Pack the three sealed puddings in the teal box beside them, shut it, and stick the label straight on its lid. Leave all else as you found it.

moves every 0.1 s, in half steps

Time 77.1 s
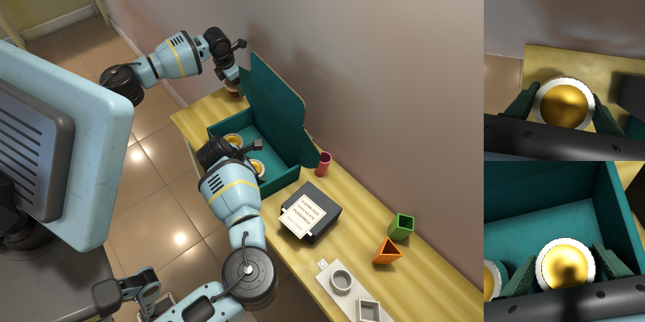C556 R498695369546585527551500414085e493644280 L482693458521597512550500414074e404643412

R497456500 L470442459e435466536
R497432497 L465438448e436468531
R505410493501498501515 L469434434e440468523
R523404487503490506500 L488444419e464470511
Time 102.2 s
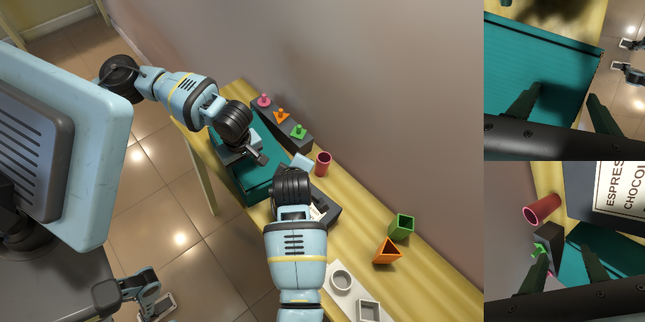C556 R522674355518572567451565443050e506646244 L489684363505600503414506450072e418626398

R464484419507522478500 L500524500500500503500
R467490417507522478500
R474500415507522478500 L500498500
R481510414505524479500 L500474500
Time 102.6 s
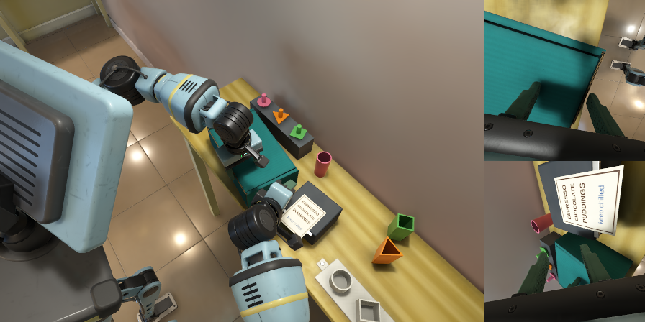C556 R516672336542563565455577455050e507645226 L489684364505600503414506450072e418627398

R484516412505524479500 L499460523492500497500
R484520409505522476500 L496462555481500488500e452494545
R488520422505520479500 L494476582474500483500e434510561
R491516440503516483500 L495488589473500479500
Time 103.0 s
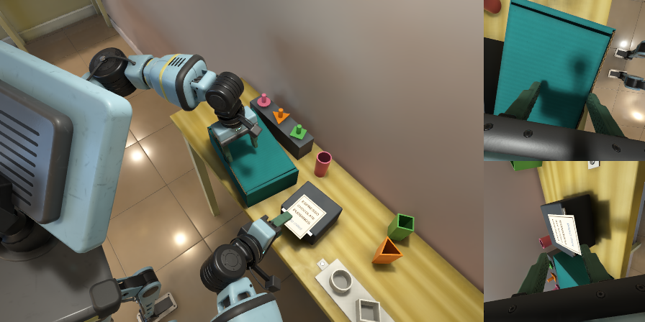C556 R513676318561552560461585465050e504649213 L488676376514598488414507449072e409627405

R496512463502510490500 L495498592471498480500
R499506484 L495498592471498480500
L494496590471500480500
L494496590471500480500
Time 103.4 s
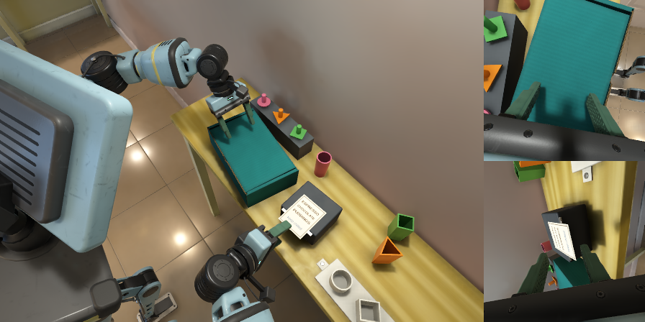C556 R512677314565550558463587467050e503651210 L487676397529590467416508447072e396636416

L494504582475498482500
L496520569479498484500e473530514
L498530545485500489500
L498534518
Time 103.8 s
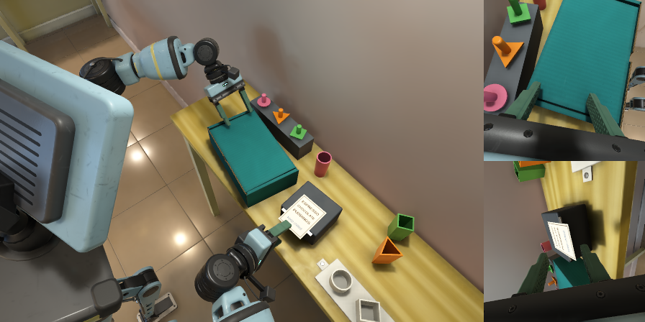C556 R512677314565550558463587467050e503652210 L486680410538581456417509445072e390643419

L501524501
L501512499
hold
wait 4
R500500503
